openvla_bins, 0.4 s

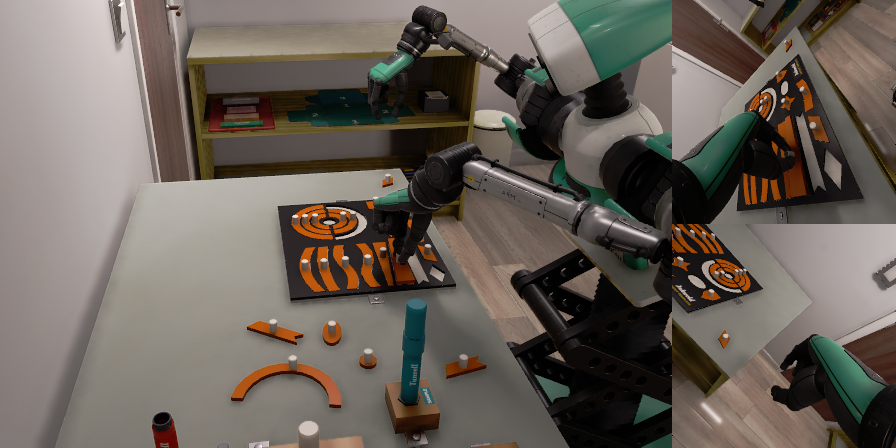R 116 -253 1361, 0 88 48, -92 19 -35, 15, tips 15 25 124, 15 68 125, 6 44 74, -9 40 65, -21 39 59. L 106 46 985, -16 89 42, 36 45 -82, 1, tips 15 -34 125, 16 -56 126, 6 -44 65, -10 -42 58, -21 -41 52. Base. Camera 550, 0 -88 -48

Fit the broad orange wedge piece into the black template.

128 128 128 128 128 128 42 128 128 128 128 128 128 128 128 128 128 128 128 128 128 128 128 132 130 128 128 128 0 128 128 128 128 128 128 128 128 128 128 128 128 128 128 128 128 128 128
